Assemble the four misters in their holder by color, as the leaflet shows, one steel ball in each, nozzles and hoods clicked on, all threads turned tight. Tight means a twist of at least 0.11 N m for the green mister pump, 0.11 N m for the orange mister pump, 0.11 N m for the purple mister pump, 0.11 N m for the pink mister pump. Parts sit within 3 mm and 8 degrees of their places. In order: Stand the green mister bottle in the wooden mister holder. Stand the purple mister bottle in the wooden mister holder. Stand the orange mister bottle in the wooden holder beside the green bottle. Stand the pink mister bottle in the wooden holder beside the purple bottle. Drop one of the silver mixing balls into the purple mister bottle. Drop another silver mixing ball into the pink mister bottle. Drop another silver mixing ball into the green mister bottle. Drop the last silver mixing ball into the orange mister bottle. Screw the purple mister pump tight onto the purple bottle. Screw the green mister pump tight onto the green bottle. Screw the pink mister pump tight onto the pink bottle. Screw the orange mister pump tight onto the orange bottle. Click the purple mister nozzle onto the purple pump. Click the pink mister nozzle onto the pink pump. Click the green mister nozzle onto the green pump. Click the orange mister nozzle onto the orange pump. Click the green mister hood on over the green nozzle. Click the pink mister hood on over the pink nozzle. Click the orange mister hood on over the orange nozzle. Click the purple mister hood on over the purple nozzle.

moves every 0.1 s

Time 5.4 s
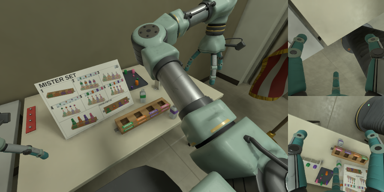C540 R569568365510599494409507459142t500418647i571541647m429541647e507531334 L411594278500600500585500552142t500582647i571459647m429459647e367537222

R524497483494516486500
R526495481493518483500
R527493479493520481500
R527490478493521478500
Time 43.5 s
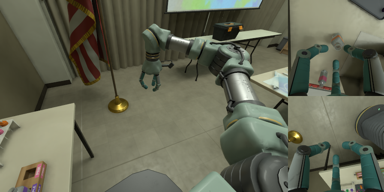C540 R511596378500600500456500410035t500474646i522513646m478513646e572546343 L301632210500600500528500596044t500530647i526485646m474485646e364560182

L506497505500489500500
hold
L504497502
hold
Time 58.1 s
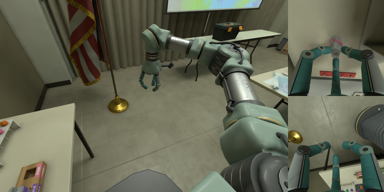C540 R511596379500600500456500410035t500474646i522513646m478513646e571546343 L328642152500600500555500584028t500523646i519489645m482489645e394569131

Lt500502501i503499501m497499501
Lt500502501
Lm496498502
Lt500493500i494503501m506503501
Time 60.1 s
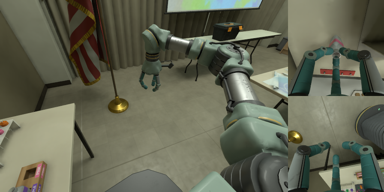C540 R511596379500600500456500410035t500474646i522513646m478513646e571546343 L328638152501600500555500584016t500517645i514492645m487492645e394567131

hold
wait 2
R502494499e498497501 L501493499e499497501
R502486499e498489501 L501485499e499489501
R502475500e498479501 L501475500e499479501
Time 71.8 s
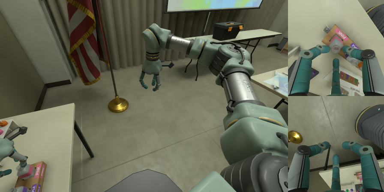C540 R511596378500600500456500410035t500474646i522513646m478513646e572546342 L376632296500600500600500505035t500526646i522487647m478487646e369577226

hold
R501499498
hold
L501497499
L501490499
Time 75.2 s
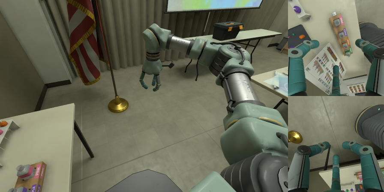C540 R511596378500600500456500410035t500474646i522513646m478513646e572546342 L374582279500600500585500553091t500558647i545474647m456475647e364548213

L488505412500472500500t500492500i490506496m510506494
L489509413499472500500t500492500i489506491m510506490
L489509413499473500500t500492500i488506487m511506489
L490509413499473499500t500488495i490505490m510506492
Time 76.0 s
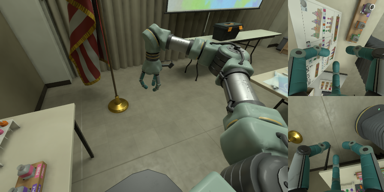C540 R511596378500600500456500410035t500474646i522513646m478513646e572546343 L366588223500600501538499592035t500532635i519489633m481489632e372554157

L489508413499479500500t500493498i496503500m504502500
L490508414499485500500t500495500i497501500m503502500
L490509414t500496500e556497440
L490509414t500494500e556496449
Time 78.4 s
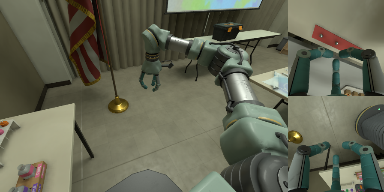C540 R511596379500600500456500410035t500474646i522513646m478513646e571547344 L350652100501600500518500598016t500516633i514492633m486492633e415578120

L501525500
hold
L501502500
hold
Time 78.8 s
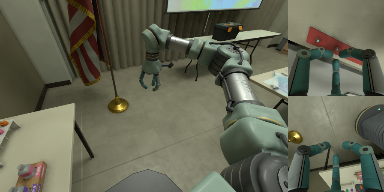C540 R511596379500600500456500410035t500474646i522513646m478513646e571546344 L350658100501600500518500598016t500516633i514492633m486492633e414582121

hold
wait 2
L502498500
hold
hold
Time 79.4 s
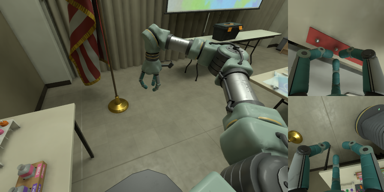C540 R511596379500600500456500410035t500474646i522513646m478513646e571546344 L350658100501600500518500598016t500516633i514492633m486492633e414582121

hold
L501499500
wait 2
L500507501t500503500i503498500m497499500
L499515502
L499522502i502499500m498499500
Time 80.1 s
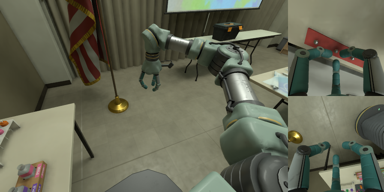C540 R511596379500600500456500410035t500474646i522513646m478513646e571546344 L349661101501600500518500598021t500518633i516491633m484491633e414583122

L500522502
L501515500
L501507500
hold
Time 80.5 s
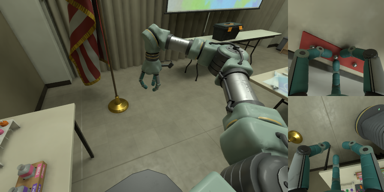C540 R511596379500600500456500410035t500474646i522513646m478513646e571546343 L349666101501600500518500598021t500519632i516491632m484491632e412587124

hold
hold
Lt500501501
Li501500501
Lm500499501
hold
hold
hold
hold
hold
Lt500502501i502500501
hold
hold
hold
hold
hold
Lt500502502
hold
Li502500502
Lm499498501
hold
hold
Li502499502
hold
hold
hold
Li503499502m499499501
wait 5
Lm499500501
hold
Lt500503502
Lt500502502i502500502m500500501
Lt500496501i496502501m504503501
Lt500495500i496502500m504503500
Li495503500m505503500
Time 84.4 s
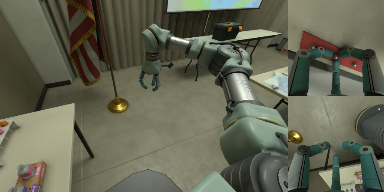C540 R511596379500600500456500410035t500474646i522513646m478513646e571546343 L349666101500600500518500598015t500515633i514492633m486492633e412587124

Lt500495500i496503500m504502500
Lt500490493i486508489m514508489
Lt500482485i477514476m524514476
L501497499t500482484i476514474m525514473
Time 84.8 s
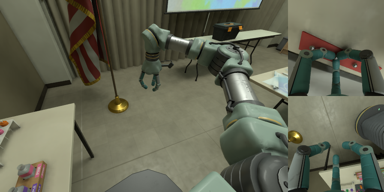C540 R511596379500600500456500410035t500474646i522513646m478513646e571546344 L349666101501600500518500598006t500510630i510495630m490494630e412587124

L501489500t500487489i480511481m521512481
L501473500500502500500t500489491i481510484m519511484e506486492
L502454500500505500500t500492495i486508489m515508489e510475487
L502435499500508500500t500493496i488506491m513507491e511462483
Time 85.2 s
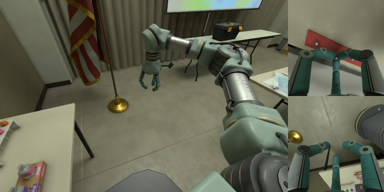C540 R511596379500600500456500410035t500474646i522513646m478513646e571547344 L349658101501600500521500598006t500511630i510495631m490495631e414583122

L502422499500509500500t500493495e512453483
L501415500500510500500t500493495e508447485
L501412500500511500500t500494495i488506491m512506491e507445489
L501411502501511500500e503442492
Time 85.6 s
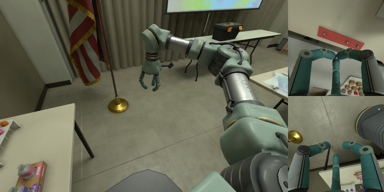C540 R511596379500600500456500410035t500474646i522513646m478513646e571547344 L349631101500600499532501595006t500511630i510495631m490495631e417568117

L501412504501511500500e502442497
L502417517501511500500e504446499
L504425533500511500500t500493495i487506490m513507490e505453500
L507441554500511500500e508466499
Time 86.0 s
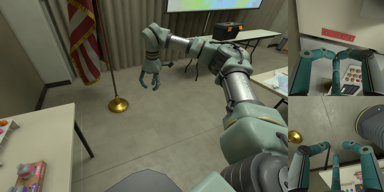C540 R511595379500600500456500410035t500474646i522513646m478513646e571546344 L349604107500600500544500590006t500511630i510495631m490495631e419549115

L509462569500511500500e507480499
L510480580500511500500e502493500
L510490585501511500500e492501503
L510493587501511499500e484505506
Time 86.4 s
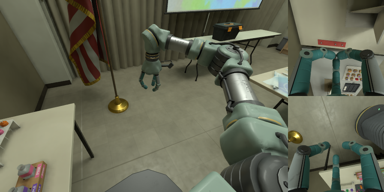C540 R511596379500600500456500410035t500474646i522513646m478513646e571547344 L352597133500600499555501584006t500511630i510495631m490495631e420545115

L509495587501511499500
L509495587501511500500
L510495586501511500500
L510494587501511500500e457508523
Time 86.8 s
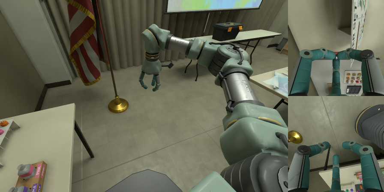C540 R511596379500600500456500410035t500474646i522513646m478513646e571546344 L355596161500600499565500576006t500511630i510495631m490495631e412546119

L511494586501511500500
L510495587501511500500
L510495586501511500500
L510495587501511500500e442509551
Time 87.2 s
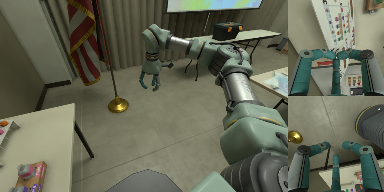C540 R511596379500600500456500410035t500474646i522513646m478513646e571546343 L357595189500600499574500568006t500511630i510495631m490495631e396548129

L512495586500511500500e442511558
L514494586501510500500e443515566
L516494585501509500500
L519494585501506500500
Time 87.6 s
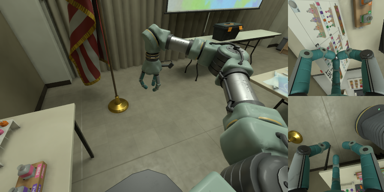C540 R511596378500600500456500410035t500474646i522513646m478513646e571546343 L362593217500600500581500559006t500511630i510495631m490495631e378552148

L523494584
L527494583
L531494582
L533495581e479502590
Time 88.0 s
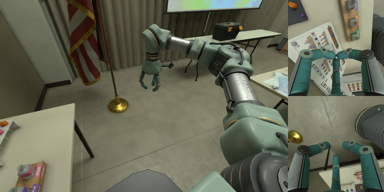C540 R511596378500600500456500410035t500474646i522513646m478513646e572546343 L370592244500600499582500558006t500511630i510495631m490495631e365557175

Re497499501 L536496580e487495588
L535505576
L534519571
L528539557
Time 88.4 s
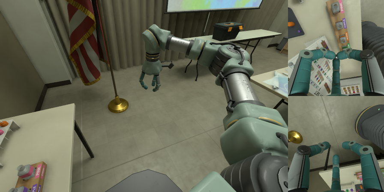C540 R511596378500600500456500410035t500474646i522513646m478513646e572546343 L381595269500600499582500558006t500511630i510495631m490495631e362557202

L519558539
L510568520
L505571507
L502568500e506544496
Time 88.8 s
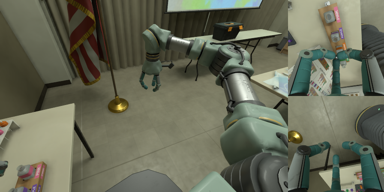C540 R511596378500600500456500410035t500474646i522513646m478513646e572546342 L384617277500600499582500558006t500511630i510495631m490495631e364569211

L501567499
L501559499
L501547499
L501530499
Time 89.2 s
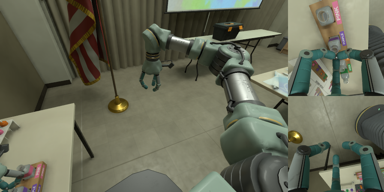C540 R511596378500600500456500410035t500474646i522513646m478513646e572546342 L385635277500600499582500558006t500511630i510495631m490495631e366580209

L500515499
L500505499
hold
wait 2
L499499499
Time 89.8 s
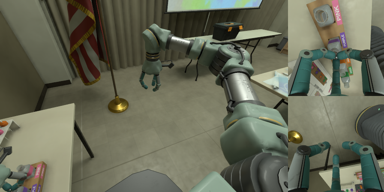C540 R511596378500600500456500410035t500474646i522513646m478513646e572546342 L384638277500600500582500558006t500511630i510495631m490495631e366583209

L498499499
L497499499
hold
hold
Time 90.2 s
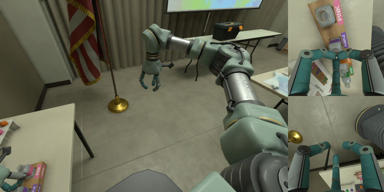C540 R511596378500600500456500410035t500474646i522513646m478513646e572546342 L384638277500600500582500558006t500511630i510495631m490495631e366582209

hold
hold
Lt500496498i493503495m507504495
Lt500499500i499500500m501500500
Lt500502500i501499500m499499500
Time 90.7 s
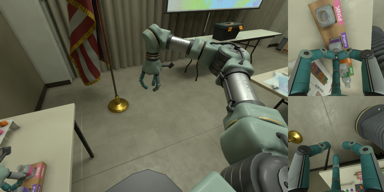C540 R511596378500600500456500410035t500474646i522513646m478513646e572546342 L383638277500600500582500558008t500512631i511494631m489494632e366582209

Li501499500m499499500
Li501500499
hold
L501494499t500501500i501499500m499499500
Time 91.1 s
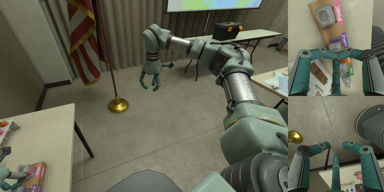C540 R511596378500600500456500410035t500474646i522513646m478513646e572546342 L383638277500600500582500558011t500513631i512494631m488494632e366582209

L501485499500497500500t500502501i501498501
L501468499500492500500t500502502i502498502m498499501
L500448499500485500500
L500431499500478500500t500501501
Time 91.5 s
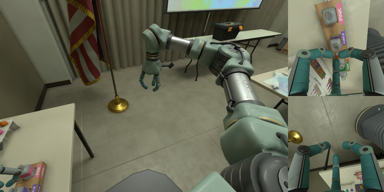C540 R511596378500600500456500410035t500474646i522513646m478513646e572546342 L384628277500600500576500566015t500515632i514492632m487493632e365578209

L501421499500474500500
L500417496500472500500
L499416490500472500500e495447503
Re497502501 L494425476500472500500e495450486
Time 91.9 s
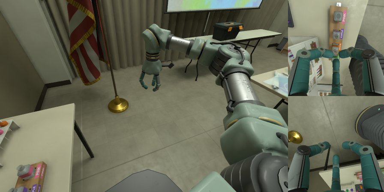C540 R511596378500600500456500410035t500474646i522513646m478513646e572546342 L383601276500600500552500585015t500516632i514492633m486492632e363564211

L489440456500472500500e496457464
L484461437500472500500e497475440
L481482424500472499500e501490426
L480496419500472499500e507498419
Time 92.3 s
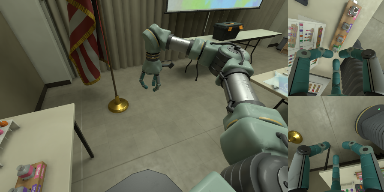C540 R511596378500600500456500410035t500474646i522513646m478513646e572547342 L378589256500600501523499597015t500516632i514492633m486492632e362554195

L479503418500472499500
L480505418499477500500
L480505418499485500500
L480505418
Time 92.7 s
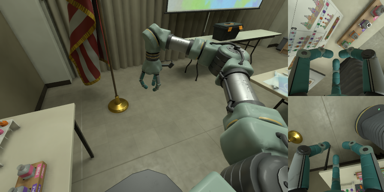C540 R511596378500600500456500410035t500474646i522513646m478513646e572546343 L371590230501600500499500600015t500516632i514492633m486492632e368554167

L480505418
L480505418
L480506418
L480505418
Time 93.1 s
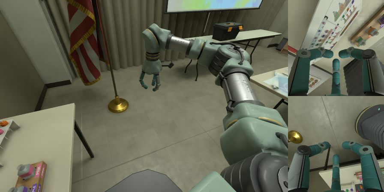C540 R511596378500600500456500410035t500474646i522513646m478513646e571546343 L364593204501600500498500600015t500516632i514492633m486492632e383553142

L480505418
L480505418
L480505418
L480505418
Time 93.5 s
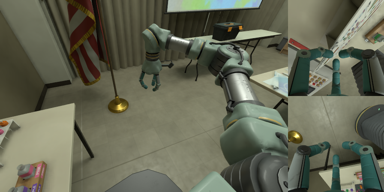C540 R511596378500600500456500410035t500474646i522513646m478513646e571547343 L357595178501600501498499600015t500516632i514492633m486492632e400550126

L480505418499500501500e537490477
L480505418498500502500e532491482
L481505418497500504500e527493486
L481505418496500505500e522496489
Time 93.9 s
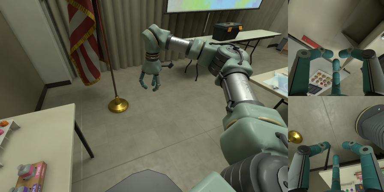C540 R511596379500600500456500410035t500474646i522513646m478513646e571547344 L351597151499600499498501600015t500516632i514492633m486492632e411547119

L481505419495500505500
L481504419495500505500
L481505419495500505500
L481507418496500504500e499503500
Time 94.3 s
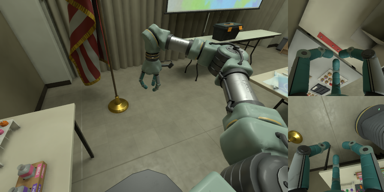C540 R511596379500600500456500410035t500474646i522513646m478513646e571547344 L344599125494600494498506600015t500516632i514492633m486492632e416546117

L481511419e490507504
L482522426e482516507
L484539437
L488556454
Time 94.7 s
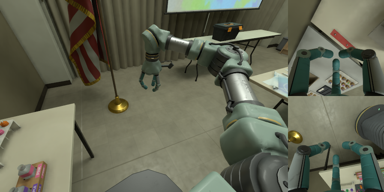C540 R511596379500600500456500410035t500474646i522513646m478513646e571547344 L338608101493599493497507600015t500516632i514492633m486492632e412550118

L493571472
L497578487e492549507
L499581496e494552508
L500581500e493552511
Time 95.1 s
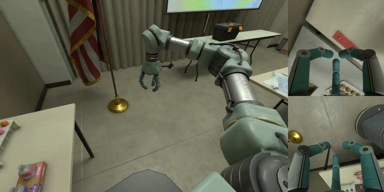C540 R511596379500600500456500410035t500474646i522513646m478513646e571547344 L337633096492599493497507600015t500516632i514492633m486492632e408564121

L500579501e491549515
L500569501e490542517
L500552501e491532516
L501532501e493521511
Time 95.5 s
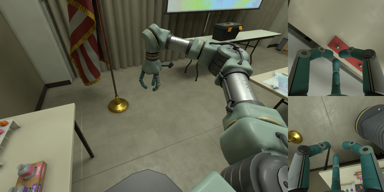C540 R511596379500600500456500410035t500474646i522513646m478513646e571547344 L337655096492599493497507600015t500516632i514492633m486492632e405578126

L501515500
hold
hold
hold
hold
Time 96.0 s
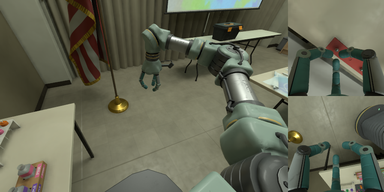C540 R511596379500600500456500410035t500474646i522513646m478513646e571547344 L336658096492599493497507600015t500516632i514492633m486492632e403581127

L500507500t500503500i503498500m497498500
L499516501
L500522501
L500522500
